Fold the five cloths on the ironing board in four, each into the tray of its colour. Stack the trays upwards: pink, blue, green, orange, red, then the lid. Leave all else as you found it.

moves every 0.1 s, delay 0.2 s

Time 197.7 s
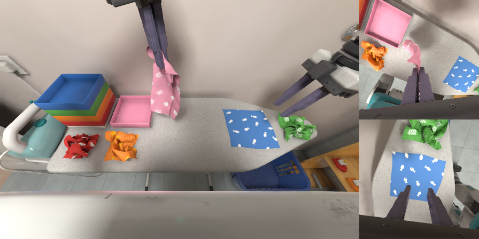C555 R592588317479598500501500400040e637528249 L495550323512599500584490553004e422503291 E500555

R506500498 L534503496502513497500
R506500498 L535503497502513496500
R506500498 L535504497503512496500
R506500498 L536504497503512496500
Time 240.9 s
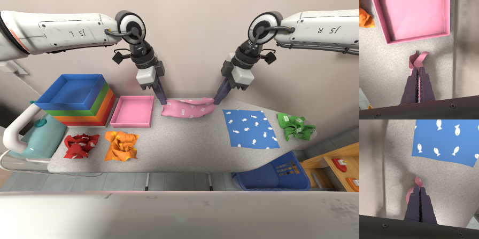C555 R541602335479598500501500400003e610521286 L487602335521598500500500600005e409527295 E500555

R501515482 L500514482
R500515482 L499514482
R500514483 L500514483
R500514483 L500514483
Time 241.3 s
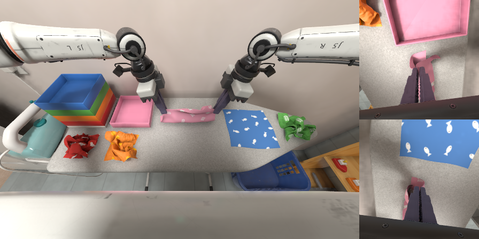C555 R541608327479598500501500400003e613522284 L487608327521598500500500600005e406528294 E500555

R500514483 L500514483
R500513483 L500513483
R500511483 L500512483
R500509483 L500510483
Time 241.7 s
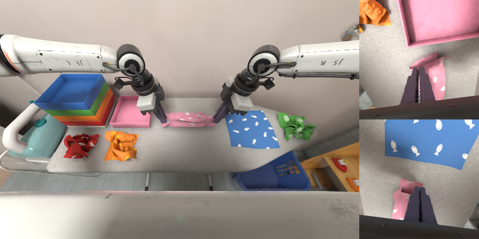C555 R541614320479598500501500400003e616524282 L487614319521598500500500600005e405530293 E500555

R500508483 L500507484
R500506484 L499506483
R500505484 L499505483500500501490
R500504484e504498496 L500504484
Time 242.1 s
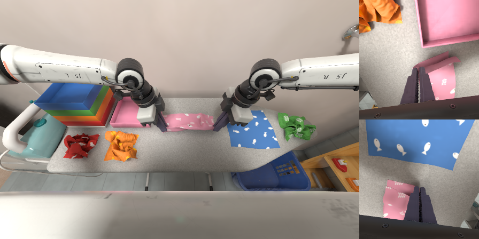C555 R541618313479598500501500400003e618525281 L487617313521598500500500600005e403531292 E500555

R500503486e504496496 L500504485
R500501492 L500504490
R500501497499500500500 L499504494
hold
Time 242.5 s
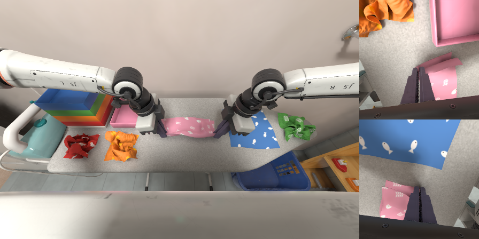C555 R541619307479598501500501400003e619525279 L487618307521598502500498600005e402531292 E500555

hold
hold
hold
hold
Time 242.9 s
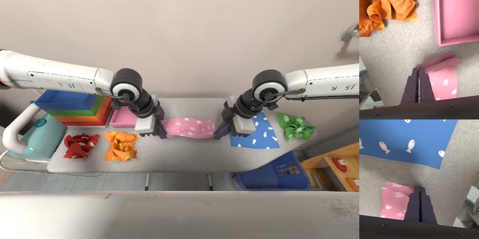C555 R541619307479598500500500400003e619525279 L487618307521598502500498600005e402531292 E500555

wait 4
L500500500500500500500
hold
hold
hold
L500500500500500500500
hold
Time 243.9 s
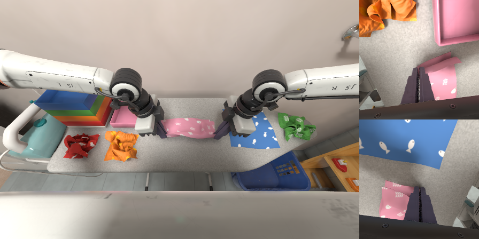C555 R541619307479598500500500400003e619525279 L487618307521598502500498600004e402531292 E500555

hold
hold
L500500500
hold
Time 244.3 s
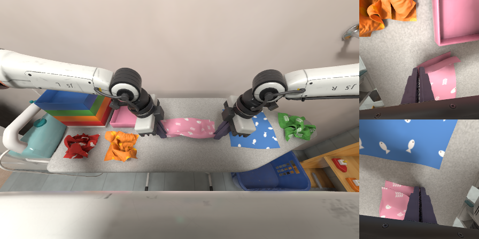C555 R541619307479598500500500400003e619525279 L487618307521598502500498600004e402531291 E500555

hold
hold
R500500499500500500533 L500501500500500500532
hold
R500501500
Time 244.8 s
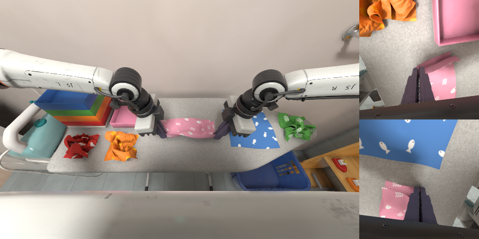C555 R541619307479598500500500400003e619525279 L487618307521598503500498600009e402531291 E500555

hold
hold
hold
hold
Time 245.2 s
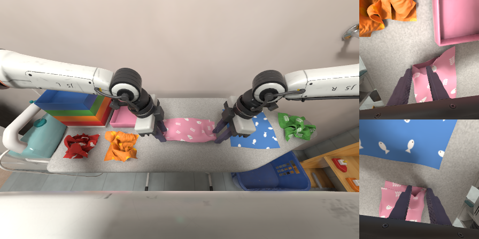C555 R541619307479598500500500400036e619525279 L487618307521598502500498600036e402531291 E500555

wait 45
R503489500500500500507 L497494496497500501507
R506477500500500500510 L494487493496500501510
R509471501 L493479497497500500500
R509470503500500499500 L492475502
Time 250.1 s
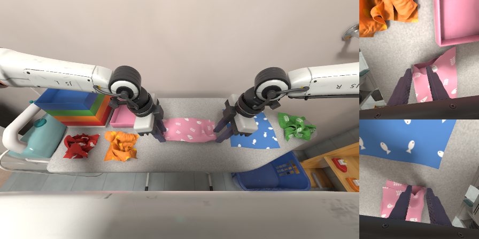C555 R543613307479598500500500400046e621523277 L485614306520598499500501600046e401530291 E500555

R510470507 L491472508
R510471512 L492472512
R509474515e501491495 L492473516
R508478516e500492497 L493477517
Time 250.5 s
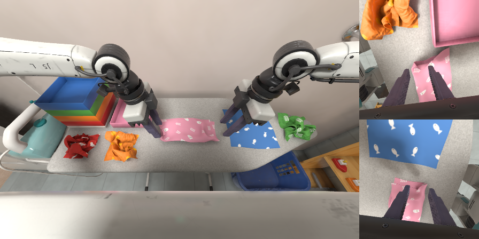C555 R547600311479598500500500400046e624520272 L481602310521598498500502600046e397525287 E500555

R505488510e499495499 L496487510
L498496503
R500500500
hold
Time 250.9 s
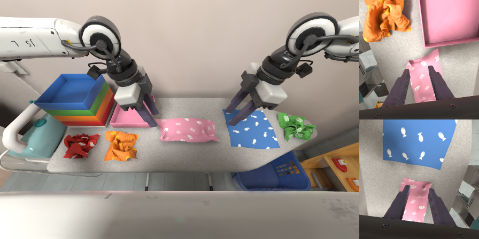C555 R549595314479598500500500400046e623517271 L480597313521598498500502600046e397523286 E500555

R498501500500500500492 L502501500500500500492
R491507499 L510506498
R483513499500500500482 L518511496501500500482
R478518500 L522515495e518500512
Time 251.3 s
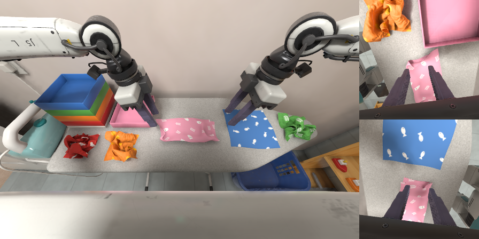C555 R546597314480598500500500400028e622517273 L483598313521598498500502600045e398523288 E500555

R477521500501500500489 L523518495501500500481
R480523499 L521521496
R482524499500500501500 L517523497501500500500
R485525500 L514524498
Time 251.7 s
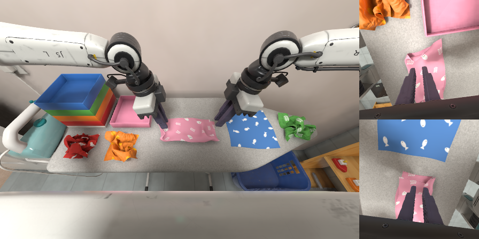C555 R537606313480598500501500400017e616518280 L492607311520598499500501600017e406525293 E500555

R488526501e488507513 L511525499
R491526500 L507526500
R494523500500500500497 L505523500500500499497
R497513500 L502514500
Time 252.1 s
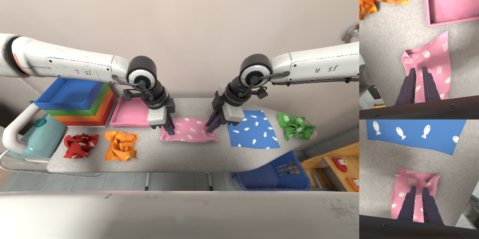C555 R532618313479598500501500400017e610522286 L496618310520598500500500600017e411530297 E500555

R499504500
L500500500
hold
L500500500500501500497
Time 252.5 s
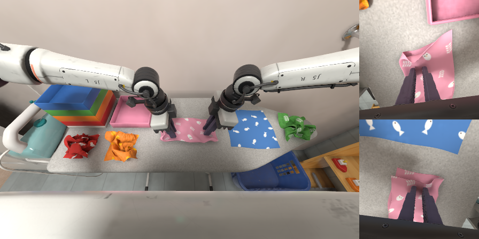C555 R531620314479598500501500400014e609524288 L497620311521598500500500600017e412532297 E500555

hold
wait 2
R500501500
L500502500
R500502500 L501503500
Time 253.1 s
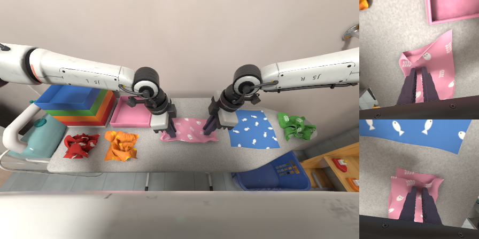C555 R531620314479598500501500400014e609524288 L497620311521598500501500600014e412532297 E500555

L501503500
R500501500 L501502500
R500501500 L500503500
R500502500
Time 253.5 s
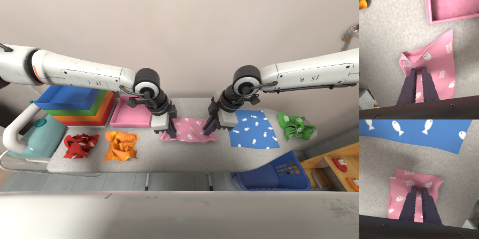C555 R531621314479598500501500400014e609524288 L497621311521598500501500600014e412533297 E500555

hold
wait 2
R503501500 L496503500
R506502500 L490503500
R508502500 L487504500
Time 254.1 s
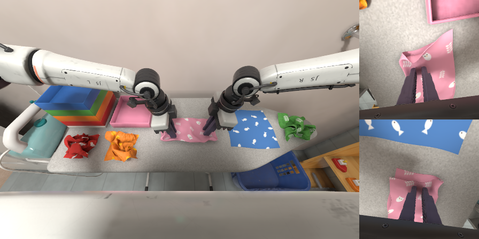C555 R531621314479598500501500400014e609525288 L497621311521598500501500600014e412533297 E500555

R509503500 L486504500
R509504500 L485505500
R510504500 L485506500
R511504500500501499500 L484507499
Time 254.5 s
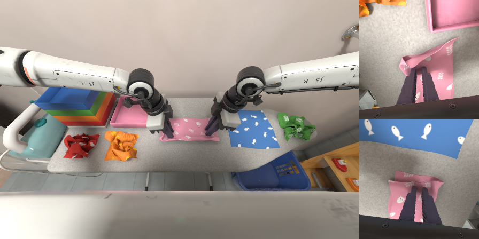C555 R535621314479598500501500400014e612525286 L492621311522598500501500600014e407533295 E500555

R510505500 L484507499
R507505500 L487507499
hold
hold
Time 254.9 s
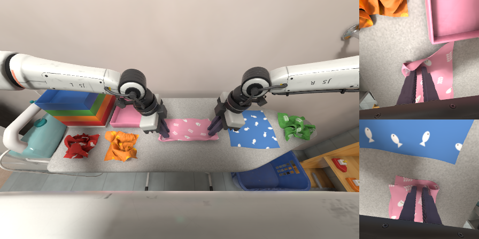C555 R537621314478598501500501400014e614525284 L488621311523597500501499600014e403534293 E500555

hold
R504495500499499498500 L492495500499499504500
R504487500 L490483500499500505504
R500488502499500499500 L495480500500505503500
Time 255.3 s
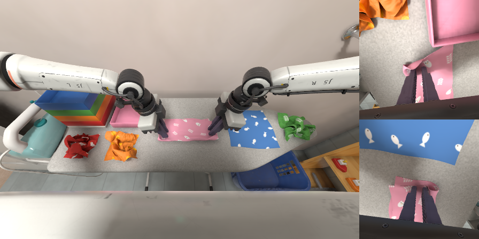C555 R538620313479598500500500400014e614525284 L486620311521598500500500600014e403533292 E500555

R498495502500500499500 L497486499500511503508
R496500504 L498492500500514503500
R494501507 L498493501500515502509
R491500508 L498493502501515502500
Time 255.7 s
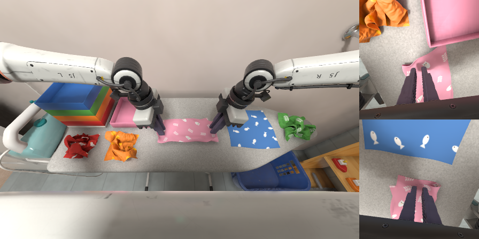C555 R537617315480598500501500400014e613523284 L485614310516599497514501599022e404529292 E500555

R490500509 L498493502501516502504
R489500510 L498495503500517502500
R489500511 L498496503500517502505
R489501510 L498496503500517502500e505494502
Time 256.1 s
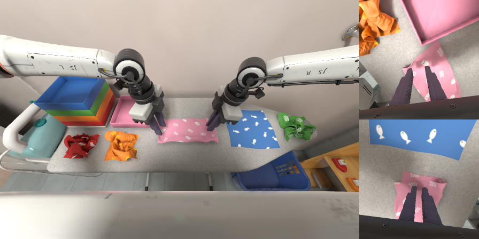C555 R534617318480598500501500400014e609524288 L484611311513599495534500594030e405528293 E500555

R490501510 L498496502501517502504e505495502
R491500508 L498496503501517502500e507498503
R493500506 L498497503500517502505
R497500504 L499496503501517502500
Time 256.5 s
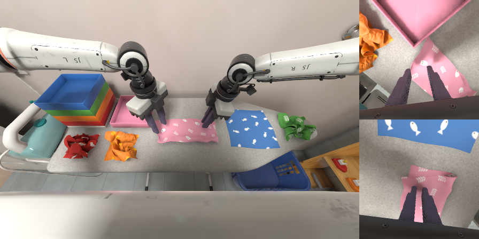C555 R529618322480598499501500400014e604524291 L483609312508599493557501582039e408527294 E500555

L498496502502518501504
R500501500 L498497502502518500500
L498497502502517500503
R500502500 L499497503502517500500
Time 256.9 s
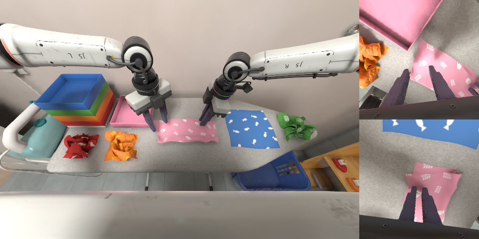C555 R528617324480598500501500400014e603525292 L482607314504600493579501561048e409527295 E500555

R500502500 L500497503502517499504
R500503500 L499497502502516499500
R500503500 L498497502502516500503
R500503500 L499498502503515500500
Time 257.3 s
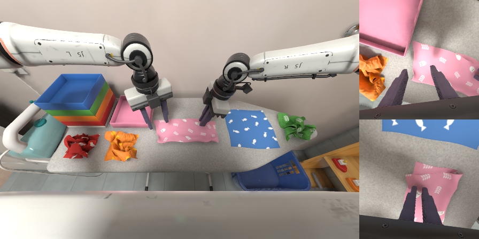C555 R528618324480598500501500400014e603525292 L482606315504600495592498539055e409527295 E500555

R500502500 L500498502502514500504
R500502500 L500498502502514499500e499497499
R500503500 L500499502502514499500
R500503500 L499499502502513500500
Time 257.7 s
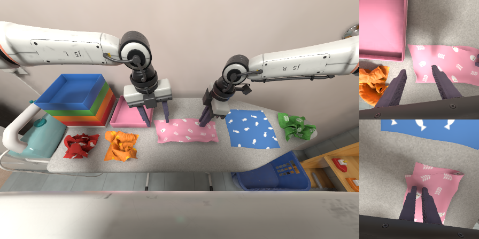C555 R528619323480598500501500400014e603526292 L482605316504600498599497517062e408526294 E500555

R500502500 L499499501501511500500
L499499501501506500500
L500500500500502500503
hold
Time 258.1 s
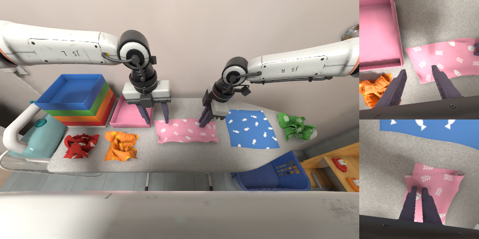C555 R528621323480598500501500400014e603526292 L481605316504600499600496502062e408526294 E500555

hold
hold
hold
R500501500
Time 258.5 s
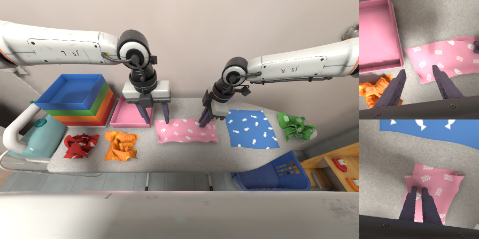C555 R528621323480598500501500400014e603526292 L481605316504600499600496501065e408526294 E500555

hold
R500502500
hold
R500501500
R500502500
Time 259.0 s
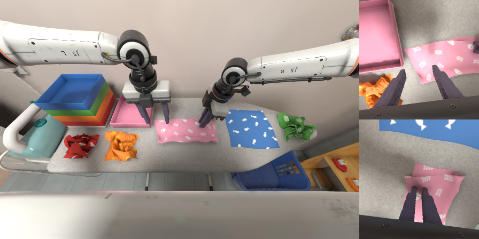C555 R528621324480598500501500400013e603526292 L481605316504600499600496501065e408526294 E500555

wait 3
R504502500
R509502501
R512503501
R513504501
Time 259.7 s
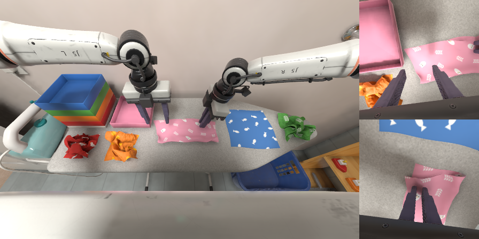C555 R529621324480598500501500400014e604527292 L481605316504600499600496501065e408526294 E500555

hold
R505504500
hold
hold
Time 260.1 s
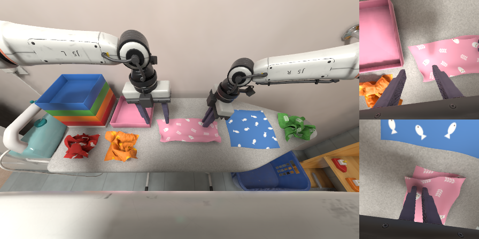C555 R532621324480598500501500400013e606527291 L481605316504600499600496501065e408526294 E500555

R500492499499501500507 L505507500501500499500
R495482499499501502514 L510514500501501498500
R484483496500500508500 L510515500500501498500
R475492491500500514517 L508512500
R467497487500500517500 L507510500
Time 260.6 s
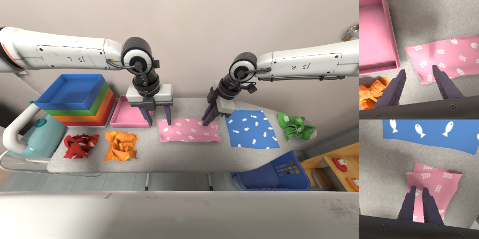C555 R527616323472596500500500400034e608526289 L485610316506600500600494500065e409529295 E500555

R462498485500500517506 L506509500
R462497486500500517500e504515499 L503510500
R467499490500500516500e503514499 L502512500
R476508495500500510500 L502517500
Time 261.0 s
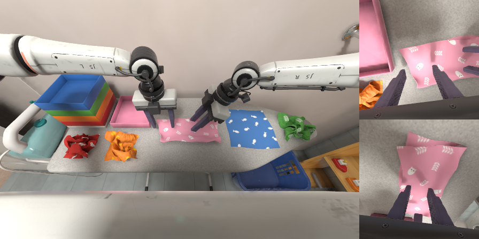C555 R513615317451587500500500400040e611533288 L487614316506600500600494500065e412531297 E500555

R484517497499500504500 L501520500
R491512500 L499513500
R497505500 L499505499
hold
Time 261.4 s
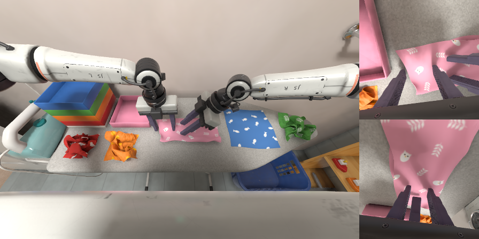C555 R505619316444583499500499400040e609537290 L487620316506600500600494500065e413535297 E500555

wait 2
R500501500
R499502500
R498503500
R498503500
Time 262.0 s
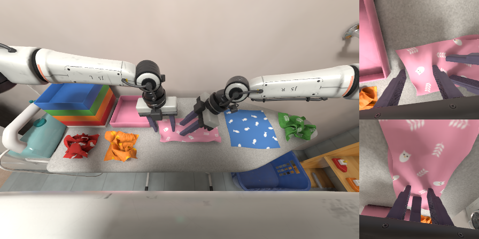C555 R505619316443582499500499400040e608537290 L487620316506600500600494500065e412535297 E500555

R498503500
hold
R499503499
hold
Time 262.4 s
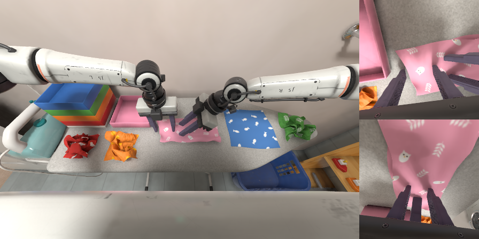C555 R504620316443582500500499400040e608537291 L487620316506600500600494500065e412535298 E500555

hold
L500501500
L500502500
L500503501
L500503501
L500502500
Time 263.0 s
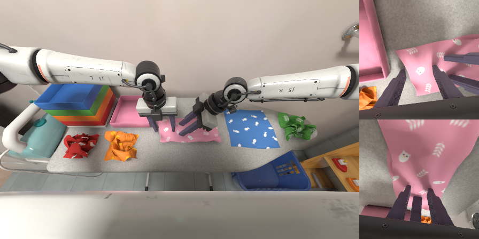C555 R504620316443582500500500400040e608537291 L487621316506600500600494500065e412535298 E500555

L500502500
L500502500
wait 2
L501502500500500499490
L502502500
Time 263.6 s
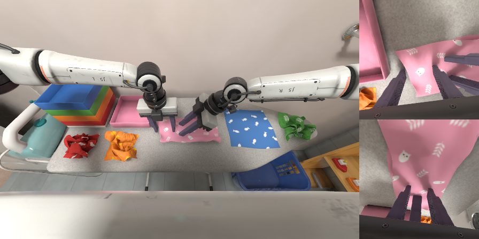C555 R504620316443582500500500400040e608537291 L487621316506600500600494500065e413535298 E500555

L502502500500500499479
L503502500
L503502500500500499490
L504502500500500498490
L503501500500500498490
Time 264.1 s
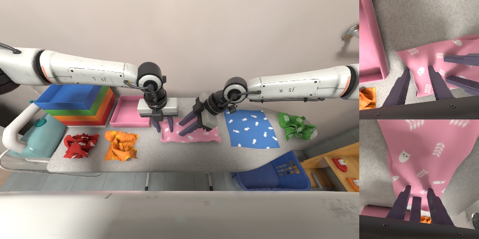C555 R504620316444583500500500400040e608537291 L488622316506600500600494500035e413536298 E500555

L503501500500500497490
L502502500500500497490
L503502500500500498490
L503502500500500498496
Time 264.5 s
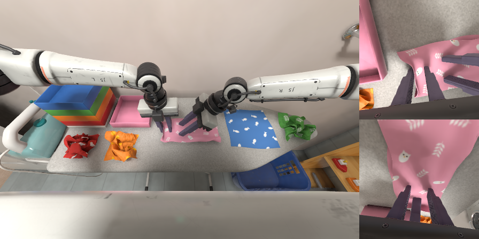C555 R504620316443582500500500400040e608537291 L489621316509600500600491500018e412536298 E500555

hold
hold
hold
L501502500500500500492
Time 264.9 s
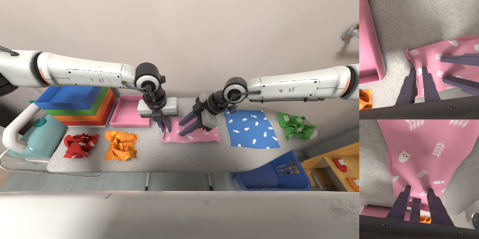C555 R504620316443582500500500400040e608537291 L489621316510599500599490500016e412536297 E500555

L501502500500500500492
L501505499499500500495
L501505499499500500495
L502504499500500500495
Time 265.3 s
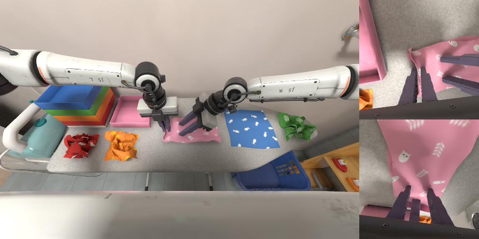C555 R504620316443582500500500400040e608537291 L489621317510600501600490500010e412536298 E500555

hold
hold
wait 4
L501496499
L503492498498500501500
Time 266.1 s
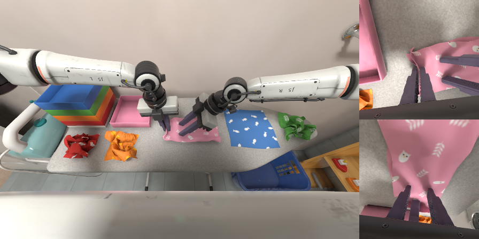C555 R504620316443582500500500400040e608537291 L489620317510599502599490500006e412536298 E500555

L503493497498500503500
L503492499499500504500
L504491500499500504500
L504492500499500504500
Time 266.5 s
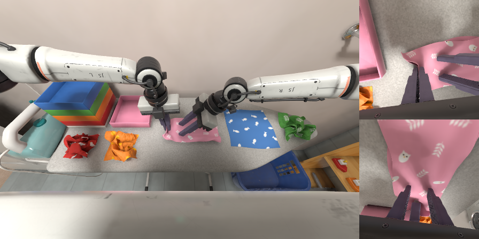C555 R504620316443582500500500400040e608537291 L490617316508600500600492500003e415534298 E500555

L503495500
hold
hold
hold
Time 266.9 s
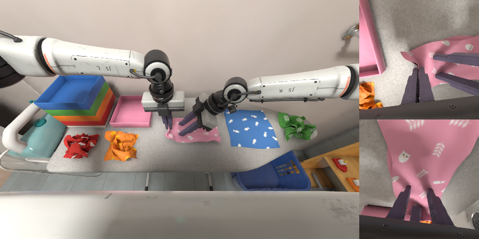C555 R504620316443582500500499400040e608537291 L492614316503600499600497500003e418532299 E500555

hold
hold
L499501501
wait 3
R507492499500500500505 L503496500501500502500
R516482500 L505492500501500504500
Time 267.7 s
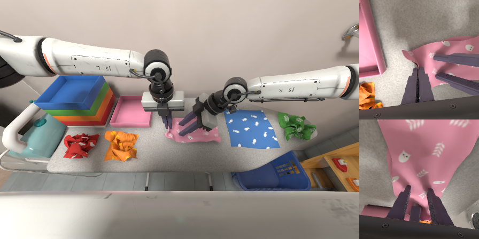C555 R504620316443582500500499400040e608537291 L492614316503600499600497500003e418532299 E500555

R523478501 L507489499
R527481500 L508489499
R530484501 L508489500
R532484501 L510489501
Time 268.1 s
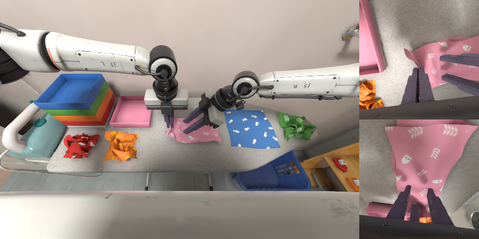C555 R514612316443582500500500400045e616534284 L494610316500600500600500500003e422529300 E500555

R535485501499500499500 L512489500
R537485500500500498500 L514489499
R538486500500499496500e517494477 L516489500500500501500
R539487500500499495500e514492478 L519490500
